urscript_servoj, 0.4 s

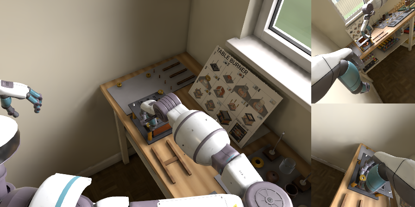R joints 110 80 -89 126 78 -51 15, 600 -307 133, -1 0 -100, 83 56 -1, 17, tips 21 40 152, 35 78 154, 9 76 153. L joints 121 75 -83 137 97 -60 4, 500 177 255, 1 0 -100, -50 86 -1, 58, tips 21 -19 153, 30 -97 154, 6 -97 155. Torso joints 453. Base. Camera -123 -447 1100, 66 10 -75, 15 -99 0
servoj([1.9126, 1.4037, -1.5473, 2.1944, 1.3564, -0.8884, 0.2618]) # right
rq_move(219) # right
set_thumb([0.021, 0.040, 0.152]) # right
set_index([0.035, 0.078, 0.154]) # right
set_middle([0.009, 0.076, 0.153]) # right
servoj([2.1140, 1.3013, -1.4478, 2.3896, 1.6974, -1.0440, 0.0655]) # left
rq_move(131) # left
set_thumb([0.021, -0.019, 0.153]) # left
set_index([0.030, -0.097, 0.154]) # left
set_middle([0.006, -0.097, 0.155]) # left
set_torso([0.453])
set_base([0.000, 0.000, 0.0000])

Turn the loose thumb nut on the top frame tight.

servoj([1.8294, 1.3392, -1.4629, 2.3263, 0.9081, -1.2309, 1.1404]) # right
rq_move(250) # right
set_thumb([0.024, 0.053, 0.148]) # right
set_index([0.033, 0.069, 0.151]) # right
set_middle([0.009, 0.071, 0.151]) # right
servoj([2.1153, 1.3015, -1.4468, 2.3885, 1.6990, -1.0449, 0.0640]) # left
set_thumb([0.022, -0.019, 0.153]) # left
set_index([0.030, -0.098, 0.155]) # left
set_middle([0.006, -0.097, 0.154]) # left
set_base([0.000, 0.000, 0.0001])
